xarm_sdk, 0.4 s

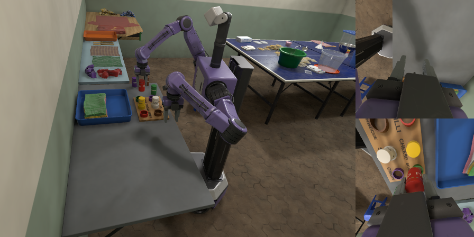R 483 -143 944, 0 -1 -100, 98 18 0, 42. L 330 328 992, 0 0 -100, 98 18 0, 47. Base. Camera 471 1236 1632, -16 -81 -57, -99 11 11
right.set_servo_cartesian([483.4, -142.5, 944.5, -180.0, 0.4, 100.5])
right.set_gripper_position(381)
left.set_servo_cartesian([329.9, 327.9, 992.4, 180.0, -0.2, 100.6])
left.set_gripper_position(426)
base.move(0.0, 0.0, 0.0)

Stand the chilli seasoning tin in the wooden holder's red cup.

right.set_servo_cartesian([471.2, -45.7, 944.4, -180.1, 0.1, 100.5])
right.set_gripper_position(328)
left.set_servo_cartesian([329.8, 328.0, 992.3, 180.0, -0.2, 100.6])
